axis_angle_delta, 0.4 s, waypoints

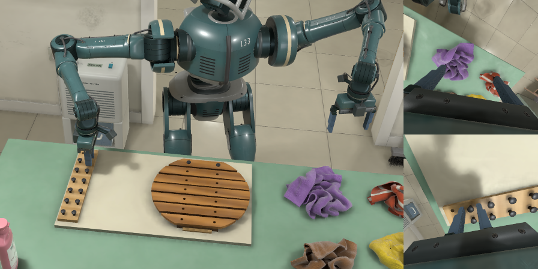R 293 -478 830, 0 0 -100, 97 -25 0, 27. L 438 338 1018, 0 0 -100, 0 100 0, 110. Base. Camera 1766 -457 2218, -73 18 -66, 18 98 6

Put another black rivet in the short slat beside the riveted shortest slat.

right position: 0.0 0.0 0.0; rotation: 0.47 0.03 0.88 0.6; gripper: 0.7
left position: 0.0 0.0 0.0
base: 0.0 0.0 0.0
